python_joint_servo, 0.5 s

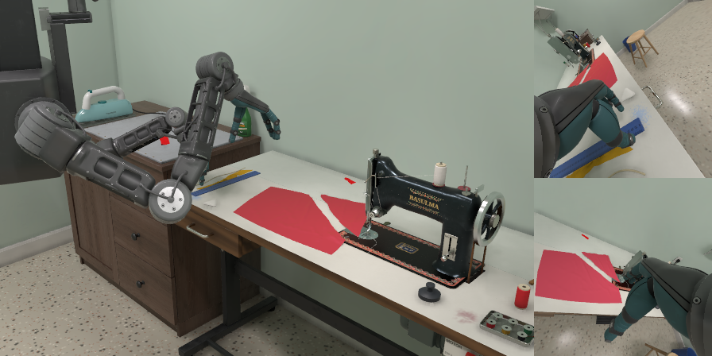R joints 52 25 -19 112 31 -115 28, 559 -219 327, 0 0 -100, 100 0 0, 96, tips 15 -12 123, 21 106 124, 4 106 125, -12 107 122. L joints 15 23 -9 106 55 -90 -45, 493 192 55, 0 0 -100, -39 92 0, 32, tips 15 -14 124, 15 -80 125, 6 -43 74, -10 -40 66. Torso joints 292. Base. Camera 63 -1602 801, 33 86 -38, 93 -36 0
right.servo_j([0.904, 0.439, -0.334, 1.949, 0.548, -2.008, 0.497])
right.gripper.move(0.096)
right.move_thumb(0.015, -0.012, 0.123)
right.move_index(0.021, 0.106, 0.124)
right.move_middle(0.004, 0.106, 0.125)
right.move_ring(-0.012, 0.107, 0.122)
left.servo_j([0.256, 0.398, -0.154, 1.852, 0.965, -1.577, -0.786])
left.gripper.move(0.032)
left.move_thumb(0.015, -0.014, 0.124)
left.move_index(0.015, -0.080, 0.125)
left.move_middle(0.006, -0.043, 0.074)
left.move_ring(-0.010, -0.040, 0.066)
torso.move(0.292)
base.move(0.000, 0.000, 0.000)

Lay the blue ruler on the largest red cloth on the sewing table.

right.move_ring(-0.013, 0.107, 0.122)
left.servo_j([0.258, 0.398, -0.154, 1.849, 0.967, -1.579, -0.786])
left.gripper.move(0.063)
left.move_thumb(0.015, 0.009, 0.124)
left.move_index(0.015, -0.103, 0.124)
